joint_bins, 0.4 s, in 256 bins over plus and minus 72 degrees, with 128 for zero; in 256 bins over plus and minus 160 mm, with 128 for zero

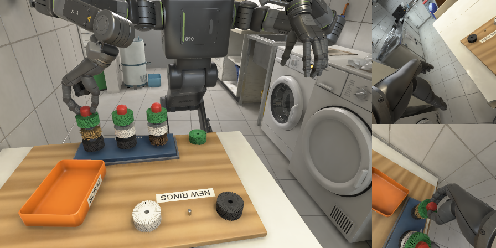R joints 114 56 -118 100 77 -107 141, 455 -408 167, 0 0 -100, -19 -98 0, 22, tips 16 29 124, 23 66 124, 6 66 124, -10 40 64, -21 39 57. L joints 82 47 -58 119 59 -98 60, 482 184 259, 0 0 -100, -100 0 0, 96, tips 15 12 123, 21 -106 124, 4 -106 125, -13 -107 122, -28 -104 102. Torso joints 251. Base. Camera 1025 -253 421, -85 18 -49, 20 98 1

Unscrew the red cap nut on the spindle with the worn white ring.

139 154 121 156 96 165 57 16 128 130 127 128 126 128 128 126 128 128 128 125 128 128 126 126 127 130 128 127 127 127 255 128 128 128 128 128 128 128 128 128 128 128 128 128 128 128 129 128 128 128
